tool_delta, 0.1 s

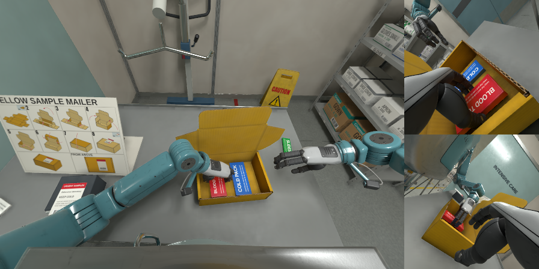R 274 470 230, -47 88 7, -88 -47 4, 63, tips 15 8 124, 21 85 125, 5 86 125. L 54 567 230, -1 100 8, -100 0 -10, 51, tips 15 -13 124, 21 -79 125, 4 -80 125. Base. Head 0 52. Camera 1452, 0 79 61, 100 0 0

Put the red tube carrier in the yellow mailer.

R500500500500500500501m500500500 L500500503500500500499t500501500i500499500m500499500 B500500500
